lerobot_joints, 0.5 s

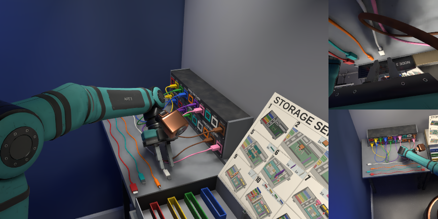R joints 11 9 103 -33 99 135, 593 -228 44, -56 -43 -71, 61 -79 0, 24. Camera -97 -401 641, 85 23 -48, 27 -96 2
{"j1.pos": 11.3, "j2.pos": 9.4, "j3.pos": 102.6, "j4.pos": -32.6, "j5.pos": 99.4, "j6.pos": 135.1, "grip.pos": 21}

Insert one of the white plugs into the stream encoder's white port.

{"j1.pos": 11.3, "j2.pos": 10.3, "j3.pos": 104.5, "j4.pos": -32.4, "j5.pos": 97.1, "j6.pos": 136.6, "grip.pos": 21}
